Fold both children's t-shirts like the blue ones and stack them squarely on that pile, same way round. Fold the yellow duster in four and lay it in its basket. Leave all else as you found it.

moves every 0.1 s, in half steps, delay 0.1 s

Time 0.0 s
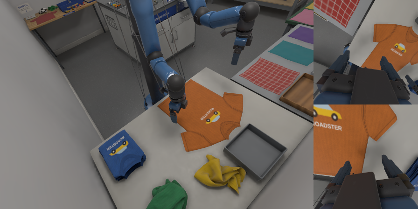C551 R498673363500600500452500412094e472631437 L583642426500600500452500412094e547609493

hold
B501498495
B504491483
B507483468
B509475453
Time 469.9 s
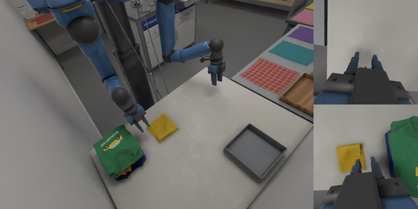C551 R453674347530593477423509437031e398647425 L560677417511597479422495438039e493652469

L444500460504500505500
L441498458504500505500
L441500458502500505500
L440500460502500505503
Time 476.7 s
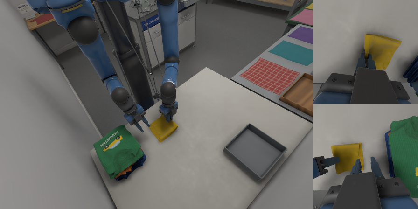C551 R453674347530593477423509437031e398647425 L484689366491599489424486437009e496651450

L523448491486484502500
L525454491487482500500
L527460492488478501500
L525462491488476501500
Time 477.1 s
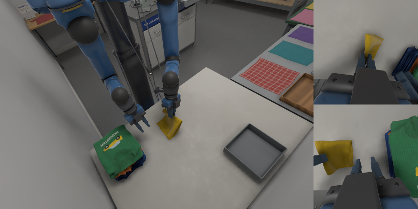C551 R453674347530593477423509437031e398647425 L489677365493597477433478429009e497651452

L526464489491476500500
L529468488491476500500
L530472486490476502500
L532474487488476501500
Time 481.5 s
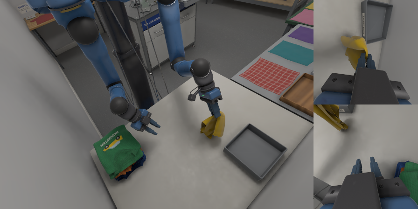C551 R471667338557581490458519411028e408651411 L540653343528583451535444425008e506647437

R534496486497474485497
R534498486497476485500
R534498486497476485500
R532500487497476485500
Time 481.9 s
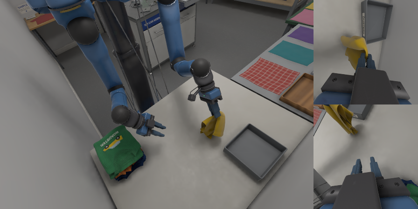C551 R479666335567574501479520404028e411652403 L540653343528583451535444425008e506647437

R532500487497476485500
R532500487496474487500
R529500488498474487500
R529502488498476486500
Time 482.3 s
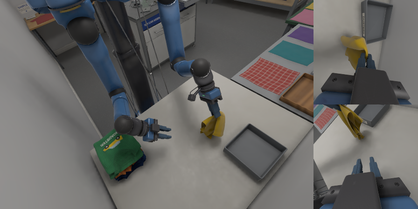C551 R486666331574567513500519402025e415652395 L540653343528583451535444425008e506647437

R531502489497476485500
R530502491497474485497
R531502492496474487500
R533502493496476487500
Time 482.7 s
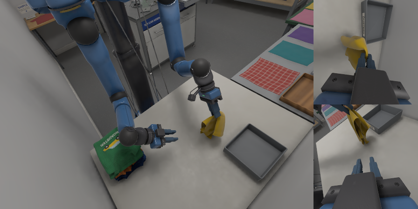C551 R493667329577558526521515404025e418651385 L540653343528583451535444425008e506647437

R535504493498476486500
R536504496498476486500
R540508501496476487500
R546512503496476487500
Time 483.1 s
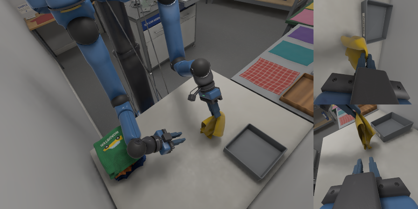C551 R501667327576551540541510409022e423648376 L540653343528583451535444425008e506647437

R548516507498476487500
R548520512498478487500
R541518512498484490500
R529512509499490493500
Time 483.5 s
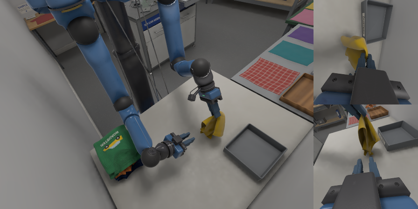C551 R511671329573544553558502418022e430645368 L540653343528583451535444425008e506647437

R515506506497494496500
hold
hold
hold
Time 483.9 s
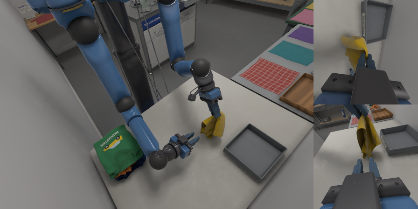C551 R516673330571542556562499422022e433643365 L540653343528583451535444425008e506647437

R501500503 L500498500503500499500
R503502504503500499500 L500500500505500496500
R504502505 L500500500505500494500
R505502507501502498500 L500498500505500494500
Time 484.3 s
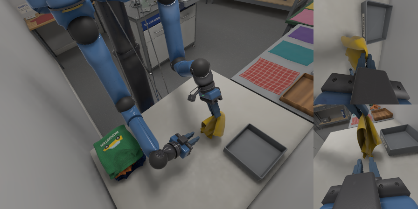C551 R516673330571542556562500422022e433643366 L540653343529583453534445424008e505647436

R506504510501502498500 L501498503506500492500
R509506509502500496500 L501500503507500490500
R509504509 L501500503507500490500
R507504508503500499500 L502500501507500490500
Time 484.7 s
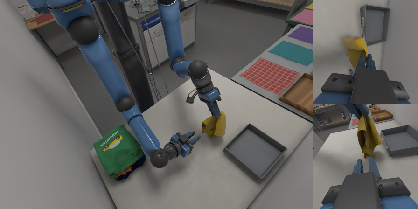C551 R517674332572540556562500421022e433644366 L540653343534583456531446422008e505646435

R507504508503500499500 L502500501506498492500
R507502508502500496500 L500500500506500492500
R505502507 L499498502505500494500
L499498502505500496500
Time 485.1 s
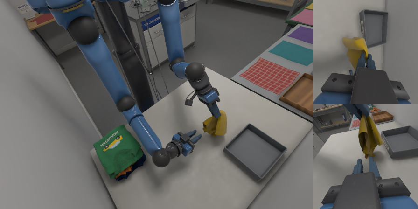C551 R519675334573538557562500421022e433644367 L541653343540583461528448419008e504646434

R501500503
hold
hold
hold
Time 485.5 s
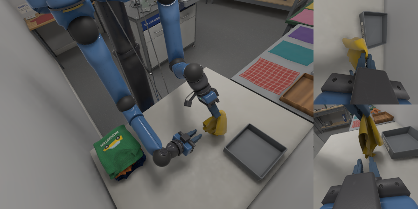C551 R519675334573538557562500421022e434644367 L540653344542583463527449418008e504646433

hold
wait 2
L501498503
hold
hold
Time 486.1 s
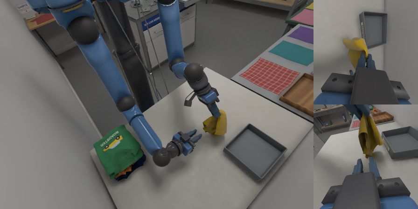C551 R519675334573538557562500421022e433644367 L541653344542583462527449418008e504646433

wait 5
R503502504503500499500
R506504505504500497500
R511504508505500496500
R514506512505502494500
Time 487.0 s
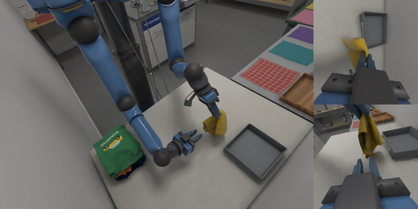C551 R520676335573536558562501421022e434644367 L541653344542583462527449418008e504646433

R513506514505502491500
R515506515506500492500
R518506514505500494500
R518504514504500493500
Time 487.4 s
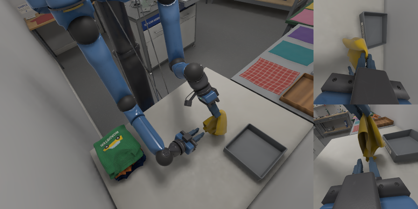C551 R523678338575529559561501421022e435644367 L541653344542583462527449418008e504646433

R515504515503500495500
R514504512504500497500
R511502510
R507500508501500498500
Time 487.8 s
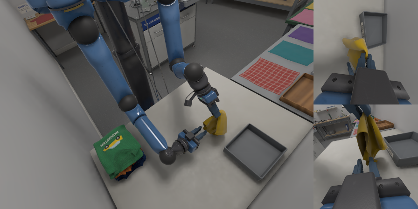C551 R527679340576525560561500421022e436643367 L541653344542583462527449418008e504646433

R504500505
hold
hold
R500500500
R501502503
